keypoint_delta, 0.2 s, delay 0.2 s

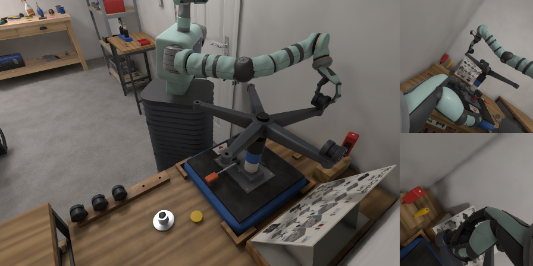R 461 426 705, -18 96 -19, 58 -5 -81, 42, tips 11 12 104, 18 66 105, 4 66 105. L 157 572 1179, -62 8 -78, -78 0 63, 50, tips 12 -8 105, 18 -71 105, 3 -70 105. Base. Camera 839, -2 64 77, 100 3 0

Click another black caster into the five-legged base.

R497501498508499484492500510t505536489i499475494m500486497 L502500499497500502504501496t500500500i500500500m500500499 B500500500
